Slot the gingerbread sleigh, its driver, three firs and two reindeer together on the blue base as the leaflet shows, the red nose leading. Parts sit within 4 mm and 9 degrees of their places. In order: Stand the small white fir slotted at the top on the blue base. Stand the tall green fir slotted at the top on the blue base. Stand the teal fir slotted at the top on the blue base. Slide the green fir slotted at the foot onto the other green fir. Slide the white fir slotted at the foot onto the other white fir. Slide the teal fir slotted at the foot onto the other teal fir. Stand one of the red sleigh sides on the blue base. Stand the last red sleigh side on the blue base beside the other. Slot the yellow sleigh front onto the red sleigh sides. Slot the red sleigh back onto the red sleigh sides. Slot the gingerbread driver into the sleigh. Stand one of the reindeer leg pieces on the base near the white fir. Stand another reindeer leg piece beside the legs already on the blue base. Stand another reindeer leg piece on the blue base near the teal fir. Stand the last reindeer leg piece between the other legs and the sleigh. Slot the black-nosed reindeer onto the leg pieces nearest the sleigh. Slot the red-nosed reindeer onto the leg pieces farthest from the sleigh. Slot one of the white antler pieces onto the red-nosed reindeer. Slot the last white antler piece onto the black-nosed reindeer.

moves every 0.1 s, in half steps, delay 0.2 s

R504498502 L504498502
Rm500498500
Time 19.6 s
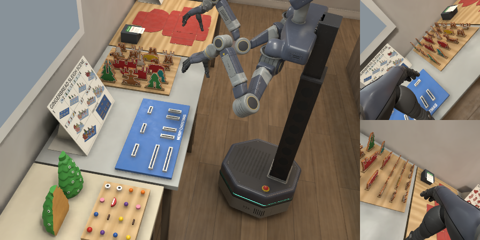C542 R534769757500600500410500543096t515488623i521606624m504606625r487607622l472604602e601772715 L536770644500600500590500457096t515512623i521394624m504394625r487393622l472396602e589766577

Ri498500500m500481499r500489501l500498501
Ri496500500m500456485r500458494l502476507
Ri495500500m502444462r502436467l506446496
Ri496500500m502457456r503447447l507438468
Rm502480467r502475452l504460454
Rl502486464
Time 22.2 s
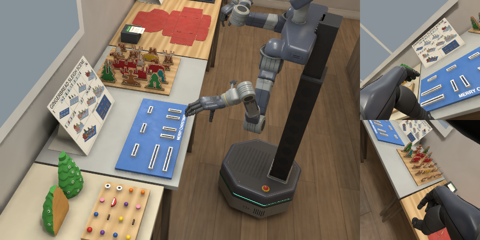C542 R592781797500600500410499456011t515528624i515564625m506543575r490540566l479539559e596733741 L537779565460592497592540503096t515512623i521394624m504394625r487393622l472396602e607807596

R581516555500464500500t499501500i499502500m500500501r500501500l500500501e533460589 L504506426499486513500e485500505
R581516556500464500500m500500502r500500501l500500501e536468588 L503504450499490508500e485498505
R576514552500466500500e537480580 L502500473498494504500
R569514547501470498500e537486569
R558512539501476498500e532490554
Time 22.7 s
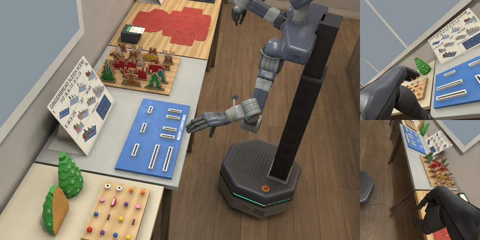C542 R615786812500600499432499427010t515529624i515565625m506543575r490540566l479539560e605723765 L537781547453588492587548513096t515512623i521394624m504394625r487393622l472396602e604807597

R541508527502482501500e524494538
R524504514502490501500e513498520 L502500501
hold
R502498501
R500498500500500500500
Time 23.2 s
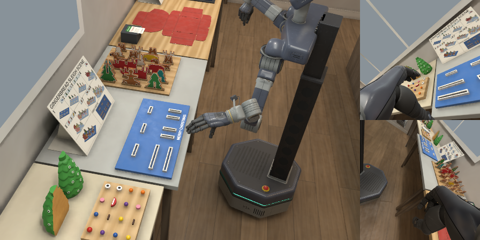C542 R622788817500600500441500420010t515529624i515565625m506543575r490540566l479539560e610721774 L537781547453588492587548513096t515512623i521394624m504394625r487393622l472396602e604807597

hold
hold
R504500500
L504496500
R504500500
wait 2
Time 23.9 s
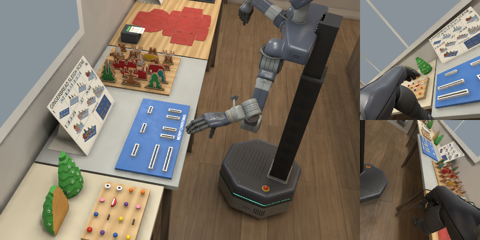C542 R622788817500600500441500419010t515529624i515565625m506543575r490540566l479539560e610721774 L537781547453588492587548513096t515512623i521394624m504394625r487393622l472396602e604806597

hold
R502496501 L504496502
R502486501e500488500 L504486502e499488502
R502472501e500474500 L503472499e499472502
R503462499e500462500 L503460499e499460502
R503454499e500456500 L502452501e499456497
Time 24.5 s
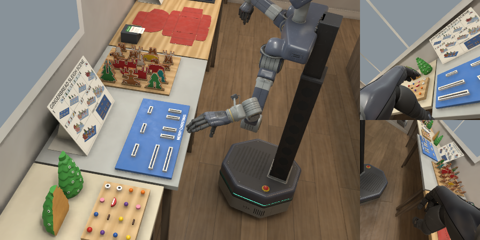C542 R622783817500600500441500420010t515529624i515565625m506543575r490540566l479539560e610718774 L538777547453588492587548513096t515512623i521394624m504394625r487393622l472396602e604803597

R502446501e503454499 L502444501e496452494
R502452501e500458500 L502450501e497456497
R504458500e500460500 L502458501e500460500
R504460500e500462500 L502460501e499462502
R502462501e499462502 L504462500e499462502
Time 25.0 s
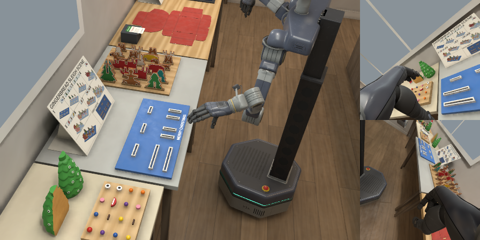C542 R623770817500600500441500419010t515529624i515565625m506543575r490540566l479539560e611706773 L537764547453588492587548513096t515512623i521394624m504394625r487393622l472396602e604791596

R502462501e499462502 L504460500e501462503
R502458501e500460500 L503456499e500458500
R502458501e500458500 L502456501e500458500
R503460499e500458500 L502460501e499460502
R504460500e500460500 L502458501e499460502
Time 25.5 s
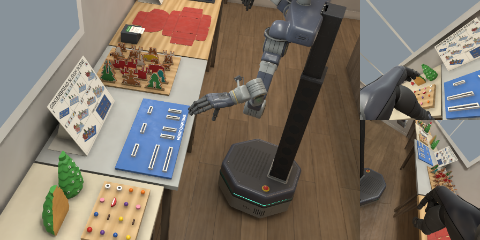C542 R622759817500600500441500419010t515529624i515565625m506543575r490540566l479539560e611695773 L538752547453588492587548513096t515512623i521394624m504394625r487393622l472396602e604780596

R502458501e500460500 L503458499e500460500
R502462501e499462502 L504460500e501462503
R503470499e499464502 L504470502e503466508
R504484500e499476502 L502482501e503478508
hold
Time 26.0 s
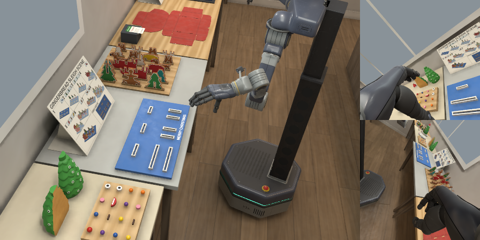C542 R623750817500600500441500420010t515529624i515565625m506543575r490540566l479539560e610684773 L538743547453588492587548513096t515512623i521394624m504394625r487393622l472396602e604769596

hold
hold
hold
hold
R502498501 B501501501
B506504504
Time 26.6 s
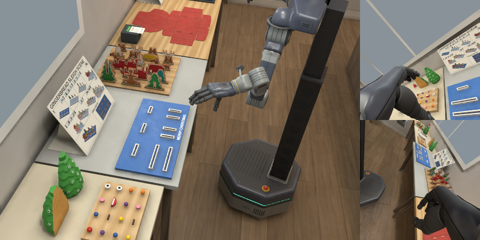C542 R623750817500600500441500420010t515529624i515565625m506543575r490540566l479539560e610683774 L537743547453588492587548513096t515512623i521394624m504394625r487393622l472396602e604768597

B514509509
B522514514
B528518519
B535523524
B541527528
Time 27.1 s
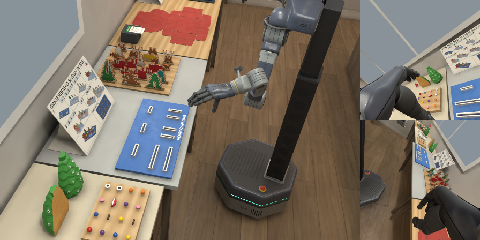C542 R607750814500600500444500417010t515529624i515565625m506543575r490540566l479539560e597683770 L534742541453588490586548517096t515512623i521394624m504394625r487393622l472396602e598768593

B545530531
B549533533
B553536536
B556537538
B557538539
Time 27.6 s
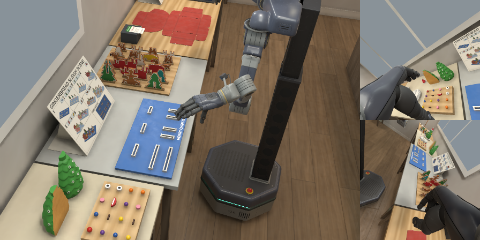C542 R561750801500600500454500411010t515529624i515565625m506543575r490540566l479539560e556683756 L521742521455588484583548527096t515512623i521394624m504394625r487393622l472396602e578768580

B557539539
B557539539
B556538538
B553536537
B550533534
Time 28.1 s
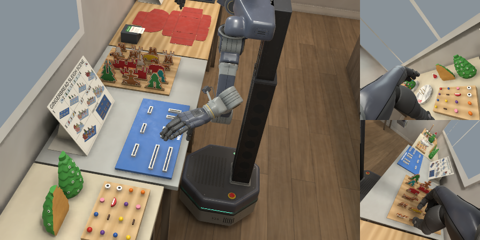C542 R502750774500600500469500405010t515529624i515565625m506543575r490540566l479539560e509683731 L508743491458588477578548540096t515512623i521394624m504394625r487393622l472396602e557768561

B546530531
B541527528
B535524524
B529519520
B522515515
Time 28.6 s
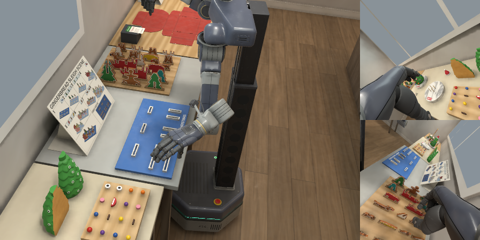C542 R466750751500600500480500402010t515529624i515565625m506543575r490540566l479539560e476683708 L502743470461588473573548549096t515512623i521394624m504394625r487393622l472396602e543768544

B515510511
B508505505
hold
hold
hold
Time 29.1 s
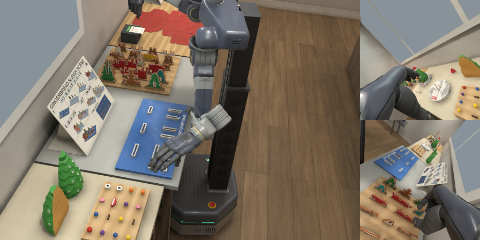C542 R457750745500600500483500402010t515529624i515565625m506543575r490540566l479539560e466683701 L501743465461588472572548550096t515512623i521394624m504394625r487393622l472396602e539768539

hold
hold
hold
hold
hold
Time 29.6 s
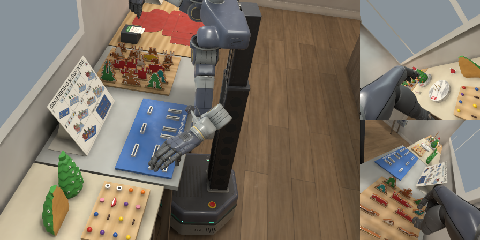C542 R458750745500600500482500402010t515529624i515565625m506543575r490540566l479539560e466683701 L501743465461588472572548550096t515512623i521394624m504394625r487393622l472396602e539768539

R504502502
R501514498e501496503
R497532497e502496505
R497560497e496514509
R501586498e487538510
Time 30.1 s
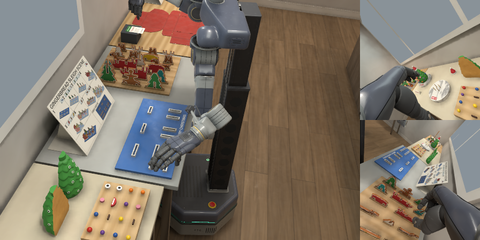C542 R457755744500600500482500402010t515529624i515565625m506543575r490540566l479539560e467682701 L501743465461588472572548550096t515512623i521394624m504394625r487393622l472396602e539768539

R502602501e484552513 L501498503
R502608501e485558516
R500610500e486568518
R502610501e490568520
R502604501e493570517
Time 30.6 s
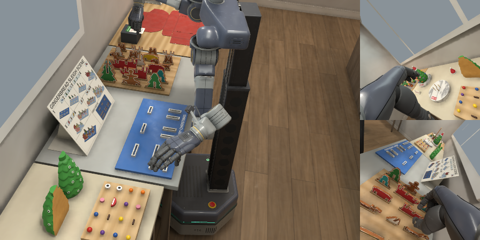C542 R457780744500600500482500402010t515529624i515565625m506543575r490540566l479539560e463697705 L501743465461588472572548550096t515512623i521394624m504394625r487393622l472396602e539768539

R502594501
R502572501
R502548501
R502522501
R503506499500498500500
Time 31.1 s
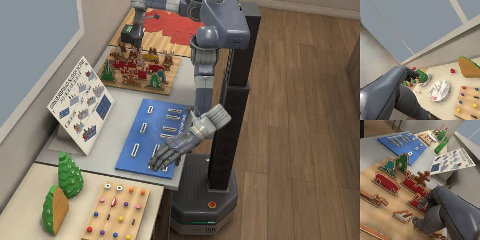C542 R457803744500600500482500402010t515529624i515565625m506543575r490540566l479539560e462712709 L501743465461588472572548550096t515512623i521394624m504394625r487393622l472396602e539768539

hold
R502498501
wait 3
R501498503
hold
hold
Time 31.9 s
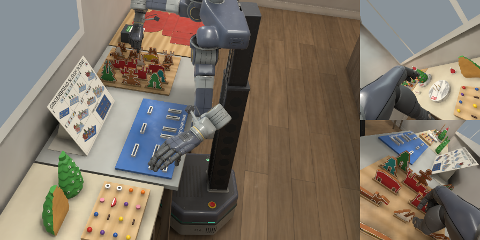C542 R457804744500600500483500401010t515529624i515565625m506543575r490540566l479539560e462713709 L501743465461588472572548550096t515512623i521394624m504394625r487393622l472396602e539768539

hold
R501508498
R499518497
R499528497
R500534500499502502500
R502536501
R504532502e504516510
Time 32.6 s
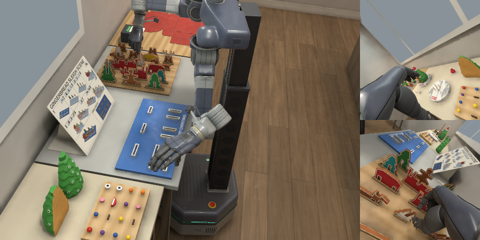C542 R456808743500600500483500401010t515529624i515565625m506543575r490540566l479539560e463717710 L501743465461588472572548550096t515512623i521394624m504394625r487393622l472396602e539768539

R502520501
hold
R502500501
Rt500504500i500497500
Rt500505500i500496500
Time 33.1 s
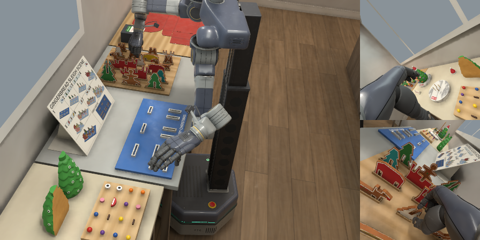C542 R456814743500600500483500402010t515529624i515565625m506543575r490540566l479539560e463719711 L501743465461588472572548550096t515512623i521394624m504394625r487393622l472396602e539768539

Ri500496500
Rt500504500i500495500
Rt500504500i500495500
hold
Rt500504500i500495500
Rt500504500i500495500
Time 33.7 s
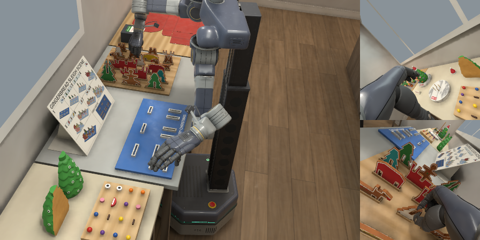C542 R456814744500600500483500402000t515536624i516558626m506543575r490540566l479539560e463719711 L501743465461588472572548550096t515512623i521394624m504394625r487393622l472396602e539768539

Rt501500500i500498500
Rt501504499i501496498m500500498r500500499l500500499
R502498501m500500497r500500497l501500497
R502490501t500507498i501494498
R502478501m500500497r500500497
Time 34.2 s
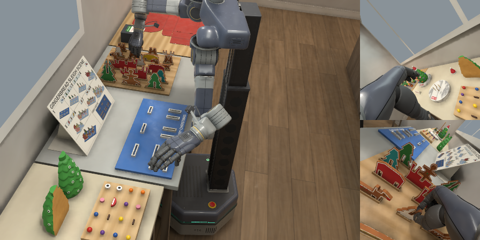C542 R456814743500600500482500402000t515537625i516556626m506543574r490540566l478539559e463719711 L501743465461588472572548550096t515512623i521394624m504394625r487393622l472396602e539768539

R502462501m500500497r500501498l500501498
R502452501m500500497r500501498
R502454501
R502462501e496472494
R501478503
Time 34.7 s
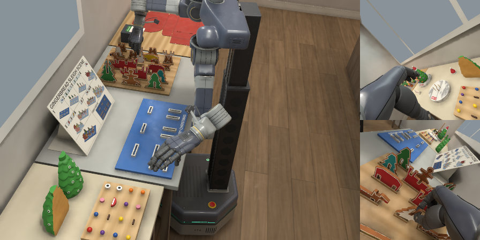C542 R456804743499600500482500402000t515538624i516556626m506544569r490541561l479540555e462713708 L501743465461588472572548550096t515512623i521394624m504394625r487393622l472396602e539768539

hold
hold
R502500501
hold
hold
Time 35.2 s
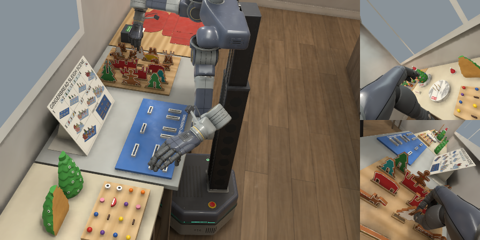C542 R456801743500600500483500402000t515538624i516556626m506544569r490541561l479540555e462711708 L501743465461588472572548550096t515512623i521394624m504394625r487393622l472396602e539769539

hold
R503500499
hold
R502500501
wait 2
R502492501
R502484501
R502482501
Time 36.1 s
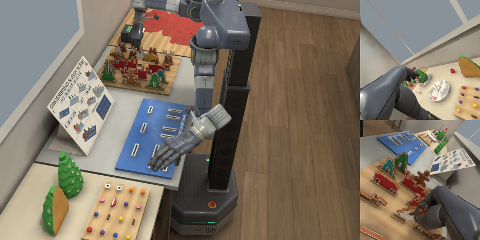C542 R456801743500600500482500402000t515538624i516556626m506544569r490541561l479540555e462711708 L501743465461588472572548550096t515512623i521394624m504394625r487393622l472396602e539769539

R502484501
R502490501
hold
Rt502505499r500501499
hold
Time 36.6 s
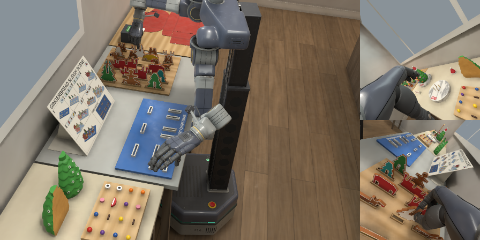C542 R456798743500600500483500402000t515538624i516556626m506544569r490541561l479540555e462709707 L501743465461588472572548550096t515512623i521394624m504394625r487393622l472396602e539769539

hold
B494497501
B488493502
B486492502
hold
